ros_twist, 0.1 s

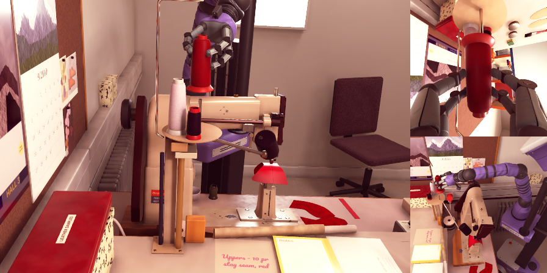R 537 471 1343, 82 28 -50, -33 94 0, 37, tips 18 -26 146, 18 27 146, -18 24 146, -18 -23 145. Camera 1263 1132 1515, -70 -62 -35, -67 74 5

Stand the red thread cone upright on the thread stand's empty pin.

twist: {linear: {x: 0.017, y: 0.028, z: -0.054}, angular: {x: 0.03, y: -0.03, z: 0.03}}
gripper: {position: 0.023}
thumb: {thumb_x: 0.000, thumb_y: 0.000, thumb_z: 0.000}
index: {index_x: 0.000, index_y: 0.000, index_z: 0.000}
middle: {middle_x: 0.000, middle_y: 0.000, middle_z: 0.000}
ring: {ring_x: 0.000, ring_y: 0.000, ring_z: 0.000}
